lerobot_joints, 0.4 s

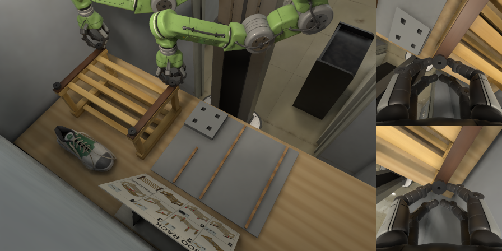R joints 46 -29 81 62 117 152 129, 336 -464 216, 0 0 -100, 52 -86 0, 23, tips 18 -20 146, 18 20 146, -18 9 143, -18 -9 143. L joints -49 -30 87 56 121 146 -69, 329 -82 217, 1 0 -100, 52 -85 0, 24, tips 18 20 146, 18 -20 146, -18 -9 143, -18 7 142. Torso joints 830. Base. Camera 822 372 1024, -38 -31 -87, -57 82 -4
{"right_j1.pos": 46.2, "right_j2.pos": -28.7, "right_j3.pos": 81.4, "right_j4.pos": 61.7, "right_j5.pos": 116.7, "right_j6.pos": 151.9, "right_j7.pos": 129.2, "right_grip.pos": 18, "right_thumb_x.pos": 18.5, "right_thumb_y.pos": -19.7, "right_thumb_z.pos": 146.4, "right_index_x.pos": 18.4, "right_index_y.pos": 19.6, "right_index_z.pos": 146.4, "right_middle_x.pos": -18.4, "right_middle_y.pos": 8.6, "right_middle_z.pos": 143.5, "right_ring_x.pos": -18.4, "right_ring_y.pos": -9.4, "right_ring_z.pos": 143.4, "left_j1.pos": -48.6, "left_j2.pos": -30.4, "left_j3.pos": 86.6, "left_j4.pos": 55.9, "left_j5.pos": 121.1, "left_j6.pos": 145.9, "left_j7.pos": -68.6, "left_grip.pos": 19, "left_thumb_x.pos": 18.3, "left_thumb_y.pos": 19.9, "left_thumb_z.pos": 146.4, "left_index_x.pos": 18.4, "left_index_y.pos": -20.0, "left_index_z.pos": 146.4, "left_middle_x.pos": -18.4, "left_middle_y.pos": -9.0, "left_middle_z.pos": 142.6, "left_ring_x.pos": -18.4, "left_ring_y.pos": 6.9, "left_ring_z.pos": 142.3, "t1.pos": 829.6, "forward.pos": 0.0, "left.pos": 0.0, "turn_left.pos": 0.0}

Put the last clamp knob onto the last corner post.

{"right_j1.pos": 45.9, "right_j2.pos": -29.2, "right_j3.pos": 80.8, "right_j4.pos": 64.2, "right_j5.pos": 113.2, "right_j6.pos": 156.0, "right_j7.pos": 146.8, "right_grip.pos": 6, "right_thumb_x.pos": 18.2, "right_thumb_y.pos": -14.0, "right_thumb_z.pos": 145.1, "right_index_x.pos": 18.4, "right_index_y.pos": 11.6, "right_index_z.pos": 143.9, "right_middle_x.pos": -18.4, "right_middle_y.pos": 10.4, "right_middle_z.pos": 144.5, "right_ring_x.pos": -18.4, "right_ring_y.pos": -11.1, "right_ring_z.pos": 144.4, "left_j1.pos": -47.1, "left_j2.pos": -34.2, "left_j3.pos": 89.5, "left_j4.pos": 57.0, "left_j5.pos": 120.2, "left_j6.pos": 147.1, "left_j7.pos": -124.9, "left_grip.pos": 7, "left_thumb_x.pos": 18.3, "left_thumb_y.pos": 11.8, "left_thumb_z.pos": 144.4, "left_index_x.pos": 17.4, "left_index_y.pos": -9.5, "left_index_z.pos": 143.5, "left_middle_x.pos": -18.4, "left_middle_y.pos": -10.5, "left_middle_z.pos": 143.7, "left_ring_x.pos": -18.4, "left_ring_y.pos": 8.3, "left_ring_z.pos": 143.3, "t1.pos": 824.5, "forward.pos": 0.0, "left.pos": 0.0, "turn_left.pos": 0.0}
